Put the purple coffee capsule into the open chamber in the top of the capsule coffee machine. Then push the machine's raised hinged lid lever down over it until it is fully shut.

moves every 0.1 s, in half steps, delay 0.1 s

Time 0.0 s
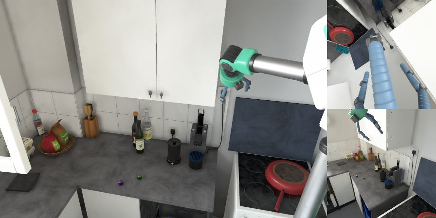C530 R582641536521577561403511519128e649583394

hold
R492510501501504508500
R475528501503512520500
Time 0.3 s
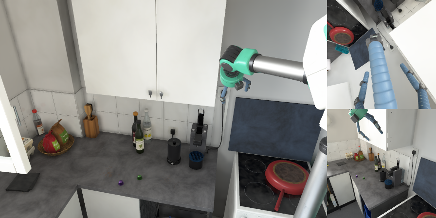C530 R582642536521577561403510520128e649583394

R455550504504520535500
R436570505503528548500
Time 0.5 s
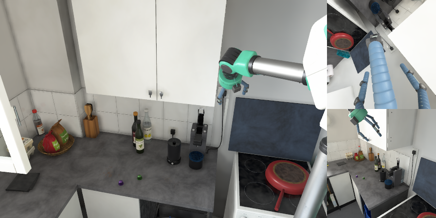C530 R578645537517578561403501526128e649583394

R429582505501532555500
R425584504498534558500
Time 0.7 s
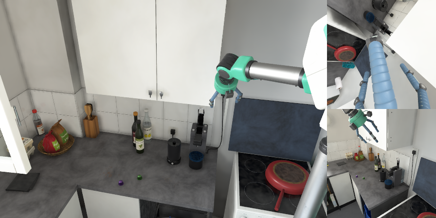C530 R569656537507580560411477540128e646584396

R424582503494536560500
R425582504492536558500
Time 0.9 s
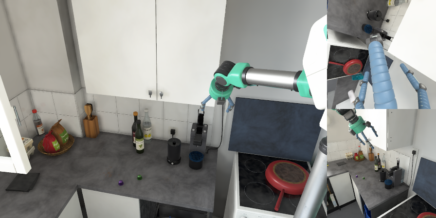C530 R562663538500581559421464549128e646585398

R425584504489536557500
R425584504485536557500
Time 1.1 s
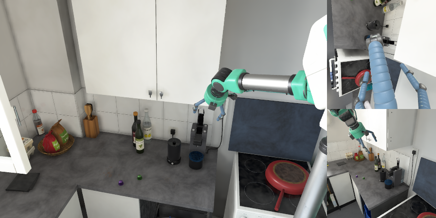C530 R554672538491582557438451561128e643586400

R425584504480536556500
R427584504477536553500
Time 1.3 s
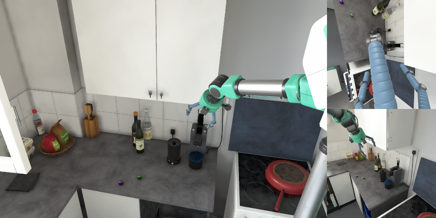C530 R544684539479583552464444575128e639589406

R427582504475538552500
R426582502472538551500
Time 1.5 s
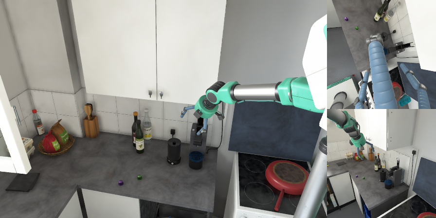C530 R538690539473583549481446582128e637590408

R425582504469536550500
R425584504466536547500
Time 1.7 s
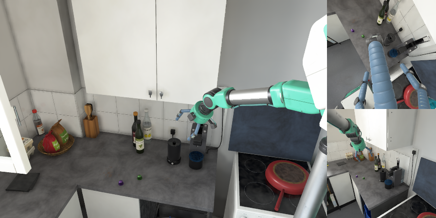C530 R530700539465582545504454589128e633592413

R425582504465538545500
R424582503462538542492
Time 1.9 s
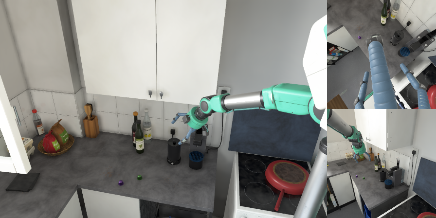C530 R519711540456581538529472592128e626598422

R426582502463540537500
R427582504465544532483
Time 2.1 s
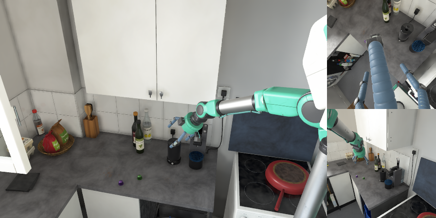C530 R511720540451580534545491589127e621602428

R427582504465548528500
R427582504465548526488
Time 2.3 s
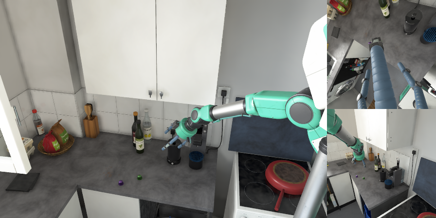C530 R503729540449580532561507579111e614607433

R427582506467548525500
R427582504467548525490
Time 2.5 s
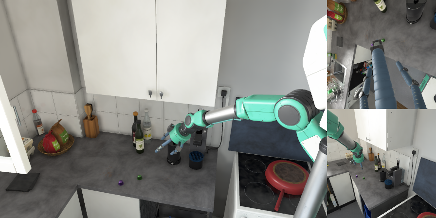C530 R498736541448580531571519568101e611609436

R429582503464550524500
R427584506464550524490
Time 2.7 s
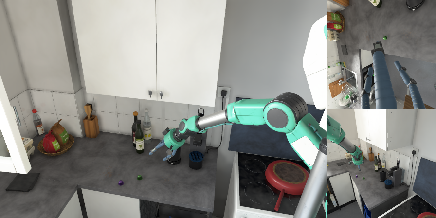C530 R490745541447579530580534550092e604615440

R425582504464548524500
R426582502464548524490
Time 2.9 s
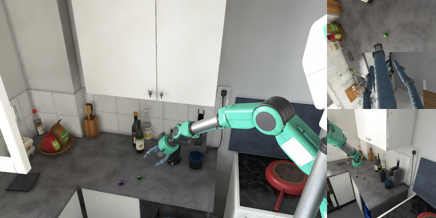C530 R482755542447579529584546529082e597621445

R427580504464550524500
R427582506463550522490
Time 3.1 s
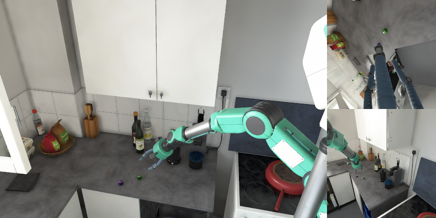C530 R474763542446579528583555505073e590628449

R426580506467542521500
R426582506475532518492
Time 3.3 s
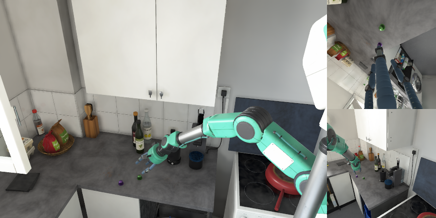C530 R466772543445579527578560482063e583635452

R429580511485518512500
R435572520496506508493
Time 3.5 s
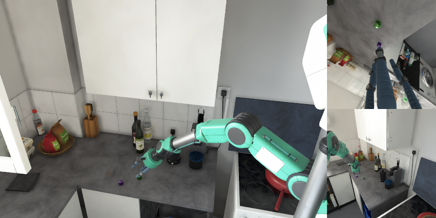C530 R458782544444578526572562469055e577644456

R440566527
R445562529501498504500
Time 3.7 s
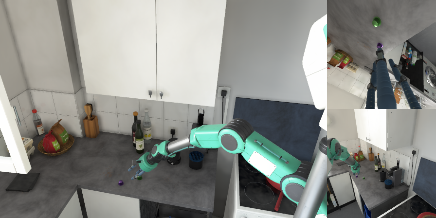C530 R452790546443578526571563467048e572653459

R455550527
R469534520503498503500
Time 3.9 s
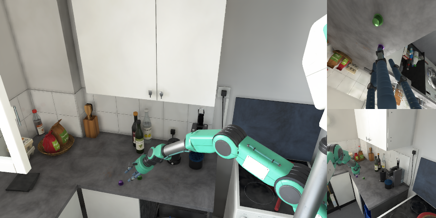C530 R446797549442578525571563468048e568662461

R481512511
R492504503503498501497
